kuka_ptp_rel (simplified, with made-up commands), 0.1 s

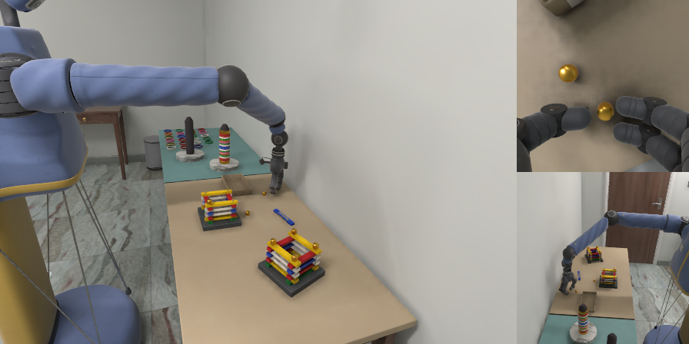R joints 94 11 -121 62 -65 17 91, 950 -69 14, -1 0 -100, 59 81 -1, 23, tips 0 -23 159, 15 23 161, -15 22 160. Torso joints 674. Base. Camera 355 -1170 644, 38 84 -40, 92 -39 5

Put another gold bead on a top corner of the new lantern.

PTP_REL {A1 -0.29, A2 -0.04, A3 -0.02, A4 -0.21, A5 0.14, A6 -0.14, A7 -0.11}
GRIP(23.7)
